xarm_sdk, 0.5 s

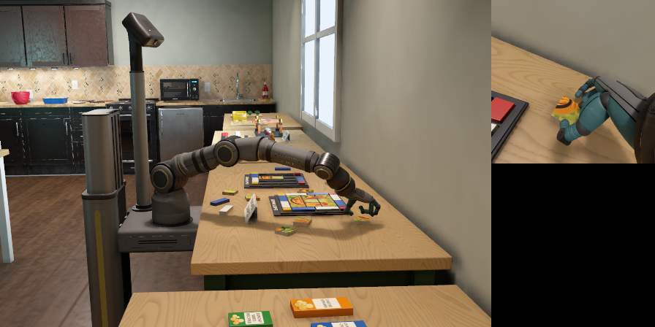R 669 -209 21, 9 36 -93, 97 -24 0, 33, tips 12 8 92, 13 71 93, 5 36 62. Base. Camera 256 -1680 476, 4 98 -19, 100 -4 -1
arm.set_servo_cartesian([669.2, -208.8, 20.7, 179.9, -22.1, 76.2])
arm.set_gripper_position(350)
arm.move_thumb(12.3, 7.7, 92.5)
arm.move_index(12.7, 70.6, 93.2)
arm.move_middle(5.0, 36.3, 61.9)
base.move(0.0, 0.0, 0.0)

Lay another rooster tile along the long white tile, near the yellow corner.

arm.set_servo_cartesian([669.4, -207.6, 19.1, 179.9, -22.1, 76.3])
arm.set_gripper_position(356)
arm.move_thumb(12.2, 8.1, 92.0)
arm.move_index(12.7, 70.4, 93.2)
arm.move_middle(5.0, 36.6, 61.8)
